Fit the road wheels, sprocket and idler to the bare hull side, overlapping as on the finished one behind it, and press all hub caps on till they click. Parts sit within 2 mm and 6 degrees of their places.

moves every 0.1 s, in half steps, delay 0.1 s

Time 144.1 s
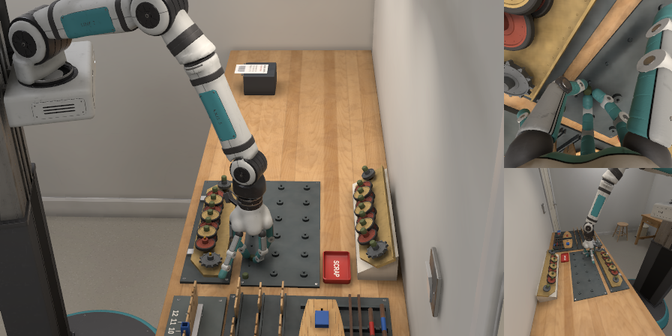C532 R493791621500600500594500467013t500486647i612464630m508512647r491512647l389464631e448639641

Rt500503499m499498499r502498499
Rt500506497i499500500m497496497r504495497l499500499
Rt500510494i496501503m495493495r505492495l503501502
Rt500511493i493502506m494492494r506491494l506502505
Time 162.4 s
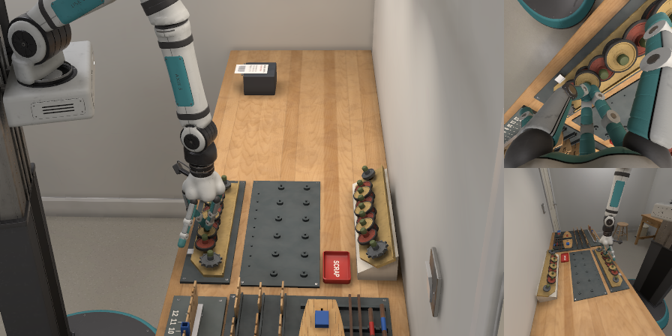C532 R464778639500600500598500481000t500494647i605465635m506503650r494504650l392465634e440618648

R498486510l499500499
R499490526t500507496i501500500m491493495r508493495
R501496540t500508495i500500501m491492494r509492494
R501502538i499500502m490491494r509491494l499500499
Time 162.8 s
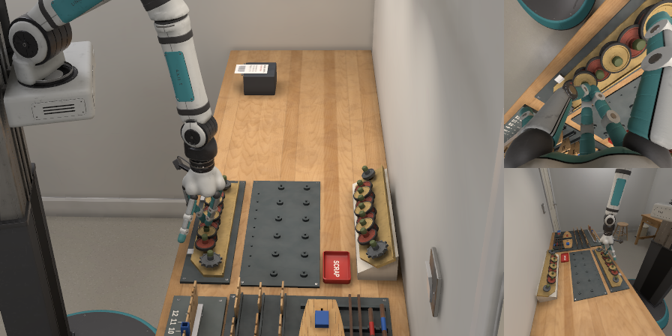C532 R464776641500600500598500481000t500494647i607465634m506504651r494504650l393465634e439615651

R501506528t500509494i497501502m490490493r510491493
R498508514t500507496i497501502m491492495r509492495l501500501
R498508504t500503499m493496497r506496497l501500501
R498510500t500502498i502499498m494496497
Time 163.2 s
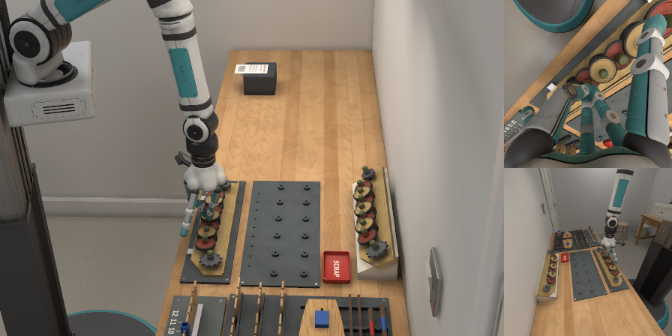C532 R465777648500600500598500481000t500495646i603467638m506504650r494504650l395466636e441616655

R498514500t500503498i505499496m494497497r506497497l499500499
R498518500
R496520500t500506496i507498495m492496496r508496496l498499498
R494518500t500507496i507497494l496499496
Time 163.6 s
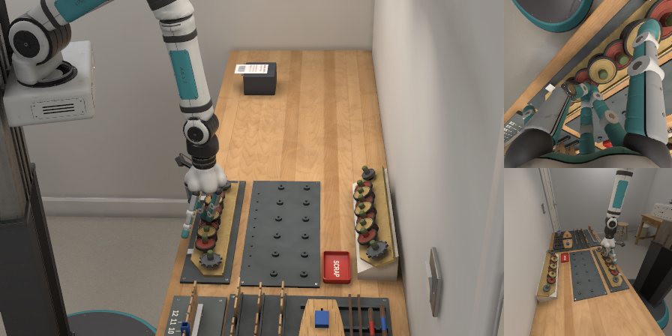C532 R465779648500600500598500481000t500493647i601468639m506502650r494503650l396466637e442617655

Ri507497494l494498495
Rm493496497r508496497
hold
R494516500
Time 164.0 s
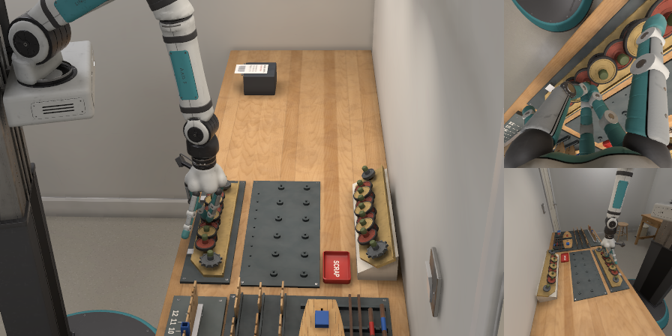C532 R465779647501600500598499481000t500492647i605466636m506502649r494502650l395466636e442617655

R494504500i504499496
R494492502
R496488504
R498486510t500507497m492495496r508495496
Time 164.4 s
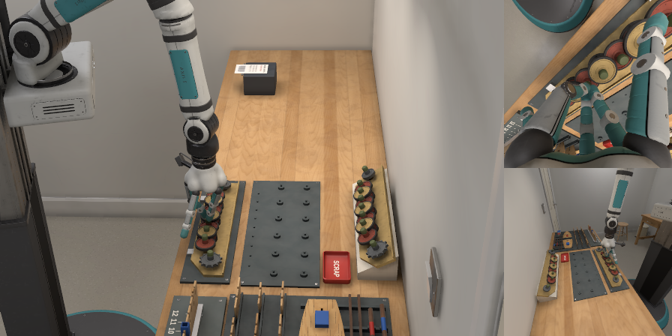C532 R465778648500600500598500481000t500493647i605466636m506503650r494503650l393465635e441617655

R499490526t500508496m492494495r508494495
R501496540t500509496i504499497m491493495r509493495
R501502538t500510495m490492494r510492494
R501506528t500510494i503499497m490492494r510491494l499500499
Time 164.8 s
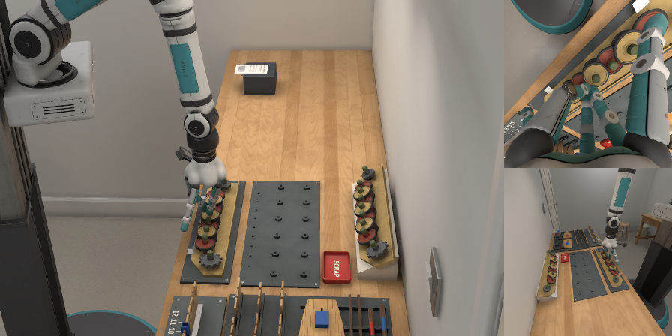C532 R465776653500600500598500481000t500493647i605466636m506503650r494503650l393465635e441615659

R498508514t500507496i498501501m491493495r509493495l502501501
R498508504t500503498i497501502m494497497r506497497
R498510498i495502504
R498514498i495501503l497499497
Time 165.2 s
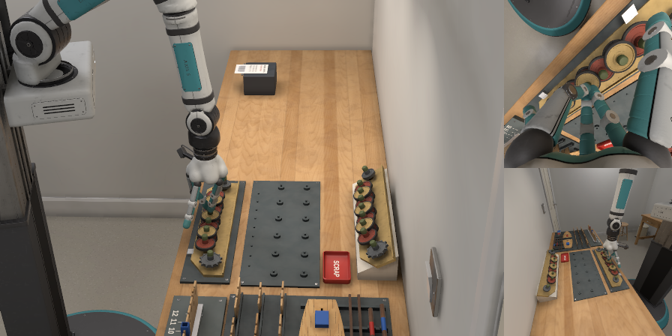C532 R466778657500600500598500481000t500494647i605466635m506503650r494503650l397467638e443616661

R498518500t500504497i496501502l495498496
R496520500t500510494i499500500m491494495r509495495
Rt500518489i501500500m486489491r513489491
Rt500519488i501500500m486488490r514489490
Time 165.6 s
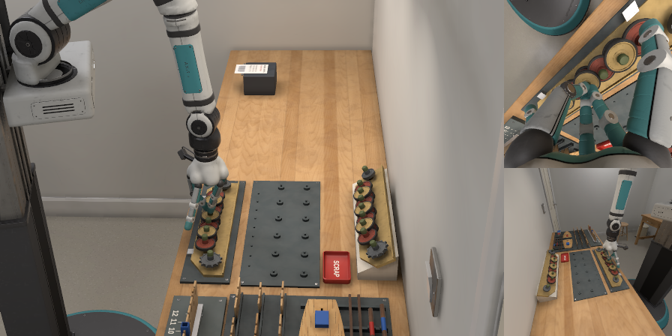C532 R466779656501600500598499481000t500491648i601467638m506501649r494500649l398467638e444617661

Rt500520488i499501501m485488490r514488490
Rt500521487i498501502m484487489r515487489l498499498
R494516502t500522486i498501502m484486488
R494504502t500523485i498500501r516486488l499500499
R494490502i500500499m483485487r516485487
R494486504t500523484i501500499m482483486r517484486
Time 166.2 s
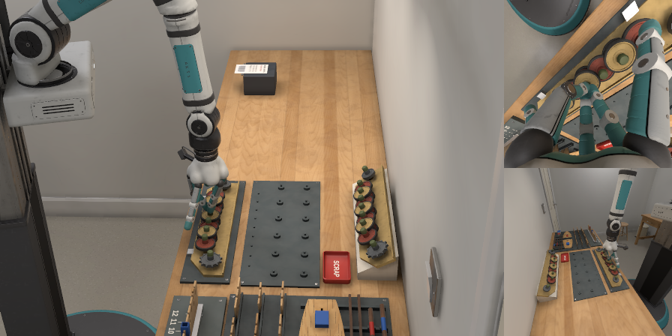C532 R466778657500600500598500481000t500492647i600468640m506501649r494500649l398467638e443617661

R496486510t500523484i498501501m482482485l497499498
R499490526t500524483i497501502m481482484r518482485
R503496538t500525482i496501502m481481484r518482484
R503502536t500526481i497501502m481481483r519481483l499500499
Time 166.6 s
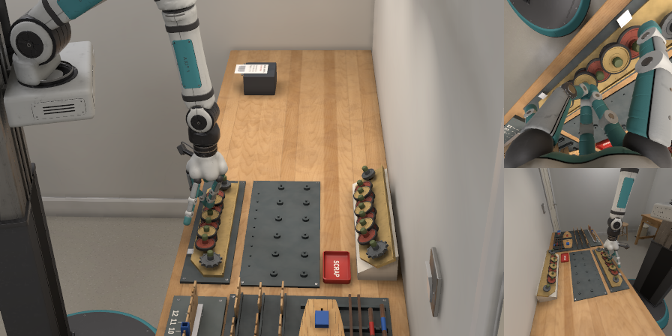C532 R466776660500600500598500481000t500493647i599468640m506501649r494501649l398467638e442615664

R501506526m480480483
R500508514t500526480i498500501m480479481r520479481l501500500
R500508504t500520486i493502504m483484486r516484486l506502504
R498512500t500514491m487489491r512489491l507502504
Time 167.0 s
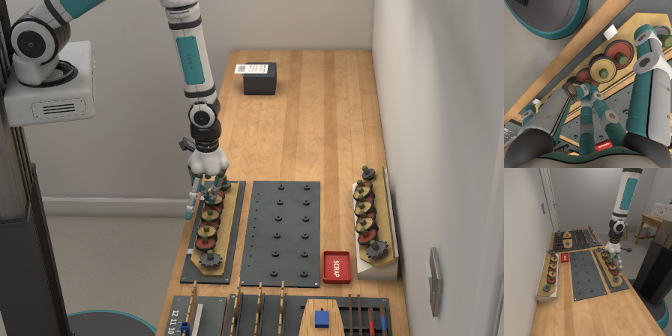C532 R466777666500600500598500481000t500494646i596469642m506502650r494502650l397467638e444616668

R496516498t500507495i493502503m491495495r508495495l507502504
R496518500t500502498i495502502m494499498r505499498l507502504
R496520500t500504497i502499499m492496496r507497496l504501502
Rt500505497i511497495r508496496l497499498
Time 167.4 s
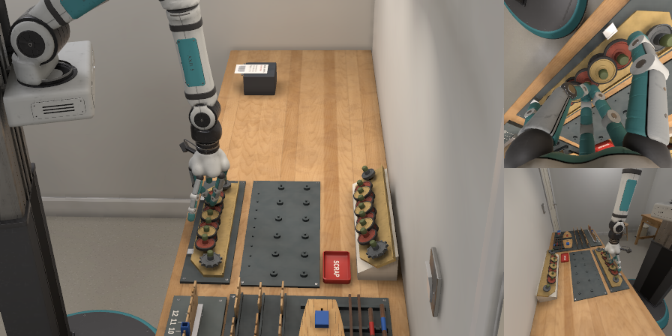C532 R467778666500600500598500481000t500494646i588471646m507503650r493503650l405469642e444617668

R494518500t500506497i514495492l491497495
Ri512496492m492495496l490497493
Ri508497494l492497494
R494516500i506498496l495498496
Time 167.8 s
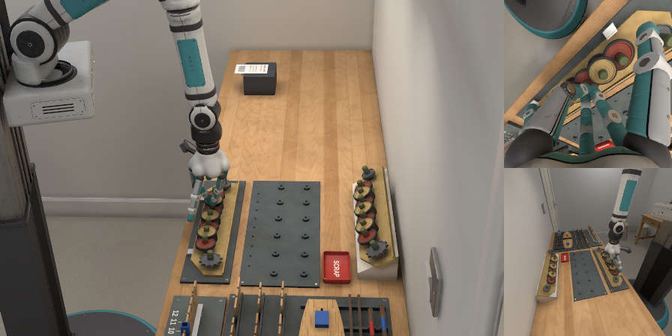C532 R467779666500600500598500481000t500494646i600467639m507503650r493503650l399467639e445617668

R494504500t500507498i504499497m492494496r509495497
R494492500
R494486504l499500499
R496486510m492493495
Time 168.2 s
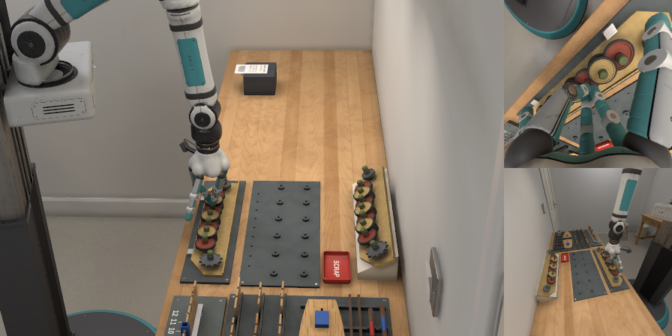C532 R467778666500600500598500481000t500494647i606466635m506504651r493504650l394465635e444616668

R501490526t500505497i501499499m492494496l499500499
R503496538t500506496m492493495r508493495
R503502538t500507496i501500500m491492495r509493495
R501506526t500508495i500500501m490491494r510491494l501500501
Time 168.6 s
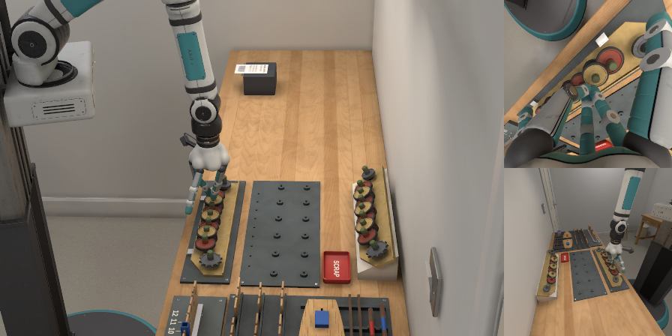C532 R467776671500600500598500481000t500495647i606465634m506504651r494504651l393465634e443615672

R498508512t500507496i494502505m491492495r509493495l505502504
R498508502t500503498i497501502m494496497r507496497l506502504
R498510500t500503498i500501500m494497497r506497497l504501503
R498514498i504499496m494497497
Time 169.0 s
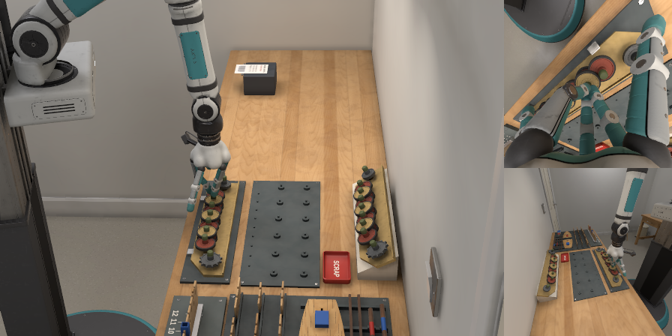C532 R467778675500600500598500481000t500494647i602467638m506503650r494503650l397467637e444616675

R496518498
R494520500t500507495i506498495m492496496r508497496l498500499
R494520500l497499498
Rt500508496i506498495r508497497l497499497
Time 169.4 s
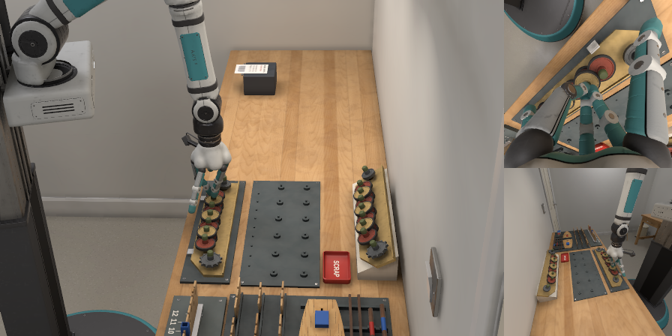C532 R468779674501600500598499481000t500492648i602467638m506501649r494501649l398467638e445617675

Rt500509496m492496497r508497497l497499498
Ri505498496
R492516500
R494504500l498499498
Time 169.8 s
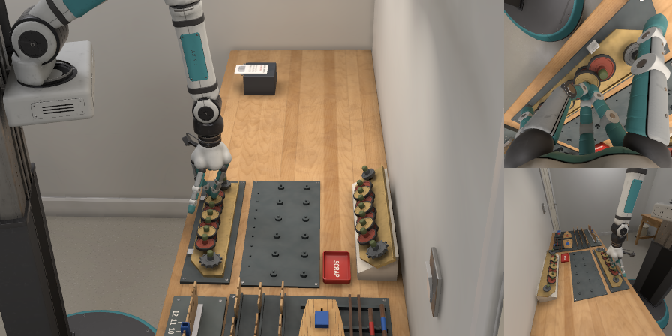C532 R468779674501600500598499481000t500492648i605466636m507502650r493501649l393465635e445617675

R494492500
R494486504t500508496l498499498
R496486510
R499490526t500508496m491493495r509494495
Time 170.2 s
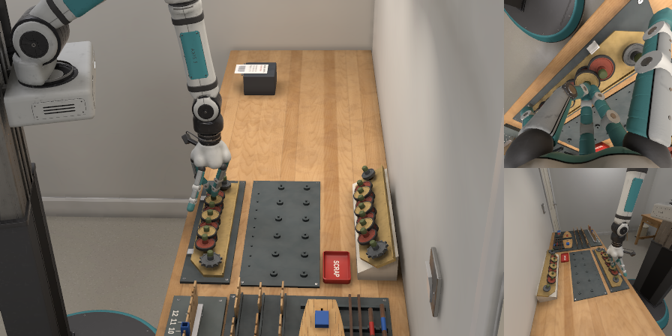C532 R467777675500600500598500482000t500493647i609465633m506503650r494503650l394465635e444615675

R501496538t500509495r509493495
R503502538t500509495i499500500m490492494r510492494l498500498
R503506526t500510495m490491494r510491494
R500508512t500510494m490491493r511491493
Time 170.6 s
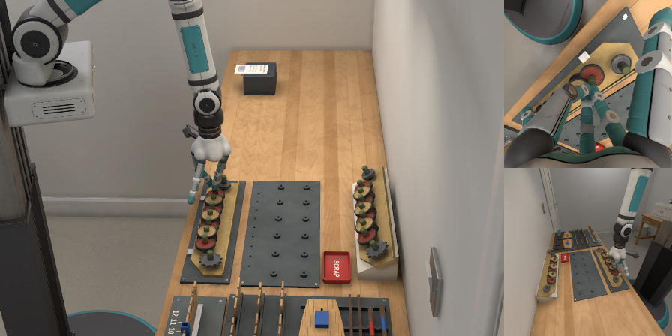C532 R467776682500600500598500481000t500494647i609465633m506504650r494503650l394465635e443615680

R498508502t500504498i497501502m493495497r507496497l502500501
R498512498t500502498i501500499m494497497r506498497l499499499
R498514498t500503498i503499497l497499497
R496518498t500504497m493496497
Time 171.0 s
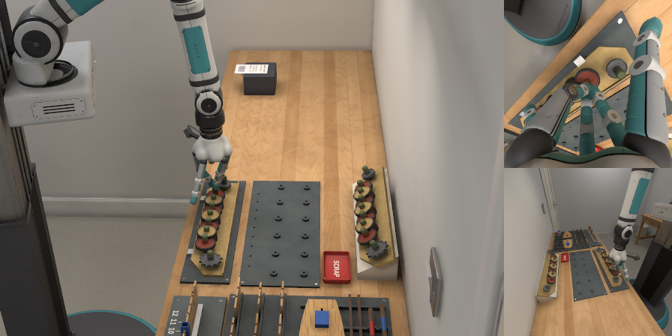C532 R468778684500600500598500481000t500493647i601467639m507504650r494503650l399467639e445616682

R496520500t500507496i506498495m491495496r507496497l494498495
R494520500i507498494l494498495
Rl494498495
Rt500508496i506498495m492495496l494498495
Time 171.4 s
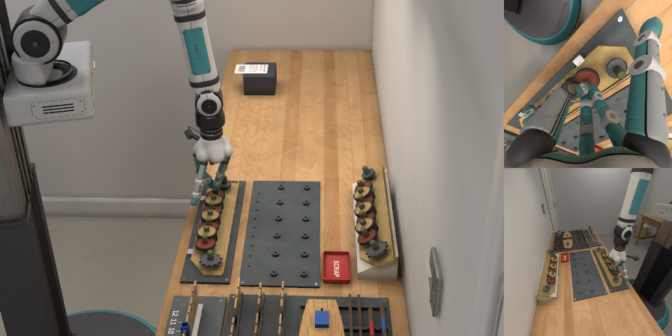C532 R468779683501600500598499481000t500492647i603467638m506502650r494501650l396466637e445617682

Ri506498495r508496496
R494516500
R494504500
R494492502t500508496
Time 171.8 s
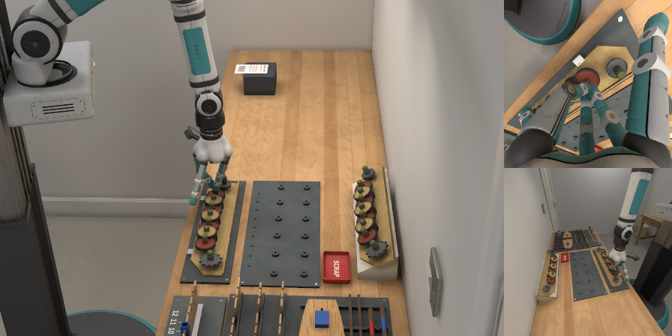C532 R468779683501600500598499481000t500492647i606466635m506502650r494502650l392465634e445617682

R498486510
R505486522
R515490544t500508496m491493495r509493495l499500499
R523496559t500509495i501499499r510492495
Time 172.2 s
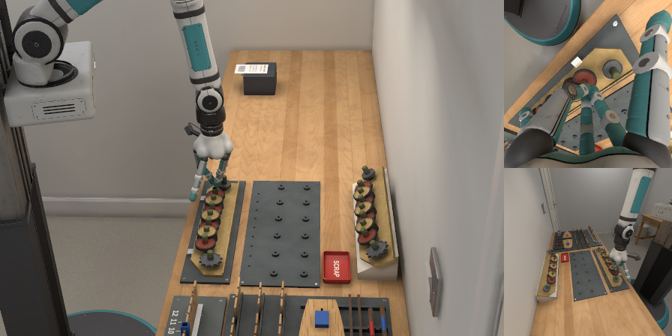C532 R469777686500600500598500482000t500494647i607465634m506503650r493503650l392465634e443615684

R521502554t500510494i501500499m490492494r510491494
R513506536l499500499
R506508516t500508496i498501502m492493495r509494495l501500501
R502508504t500503498m494497497r506497497l502500501
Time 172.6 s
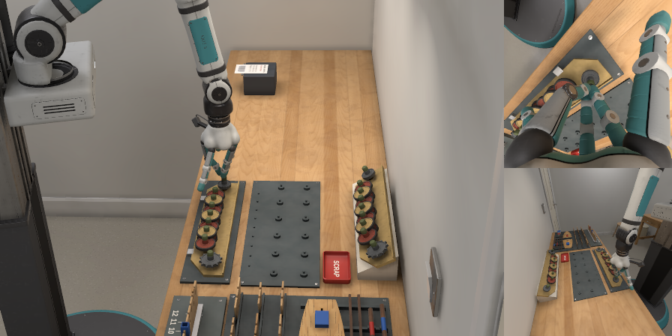C532 R473777697500600500598500481000t500494647i606466635m506504650r494503650l394466635e444617691

R498510498r506497497l500500499
R498516498i501499499l499500499
R496520498l502501501
R496520498l503501502
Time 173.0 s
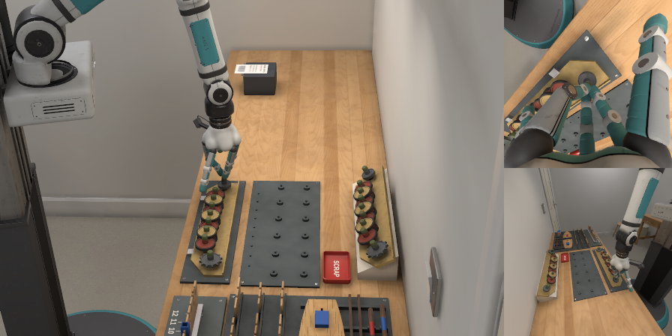C532 R474778698500600500598500481000t500493647i605466636m506504650r493503650l396466636e444618692

Rt500506496i502500498m492495496r508496496l501500501
Ri503500498l498499499
Rl497499498
Rt500507497i499500500m492495496
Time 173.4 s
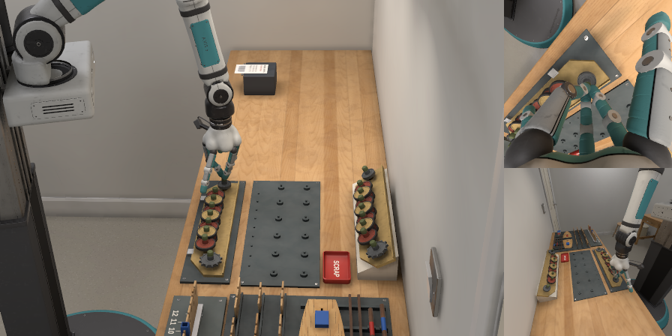C532 R474779698500600500598500481000t500493647i607465635m506503650r493502650l396466637e445619692

R494516500t500506498i499500500m494496497r507496498
R494510500t500502499m498499499r502499499
R494500500t500499500m500500499r500500499l501500501
R492482500i500500501m501501498r499502498
